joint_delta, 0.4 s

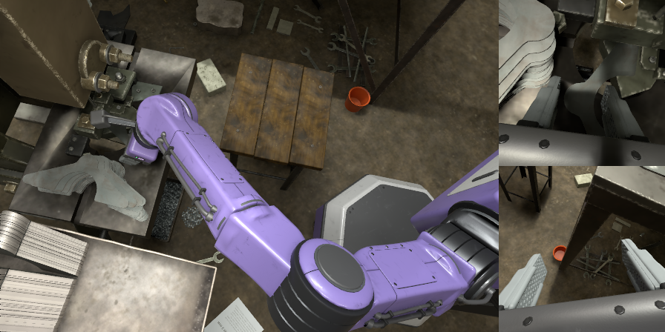R joints 156 28 -48 92 73 -86 50, 450 -521 719, 47 53 -71, 88 -32 35, 94. L joints 149 54 8 85 83 58 44, 578 568 677, 36 35 -87, 69 -72 0, 52. Torso joints 414. Camera 260 554 1339, 21 -24 -95, -56 -82 8

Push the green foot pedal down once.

R499501500500500501499500 L603482441632459517589500
